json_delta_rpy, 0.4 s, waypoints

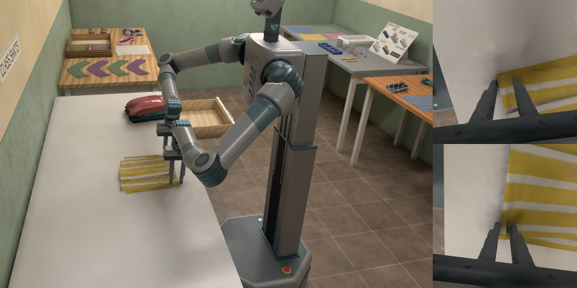R 463 -145 794, 10 0 -99, 99 0 10, 22. L 459 75 795, 10 0 -100, 100 0 10, 34. Base. Camera 679 1534 1805, -23 -84 -49, -97 24 4

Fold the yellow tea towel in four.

{"right": {"position": {"x": 4.6, "y": 0.2, "z": -1.5}, "rotation": {"roll": -0.1, "pitch": -0.3, "yaw": 0.0}, "grip": 0.12}, "left": {"position": {"x": 4.6, "y": 0.4, "z": -2.4}, "rotation": {"roll": -0.1, "pitch": -0.6, "yaw": 0.0}, "grip": 0.12}, "base": {"forward": -0.1, "left": 0.1, "turn_left": 0.0}}
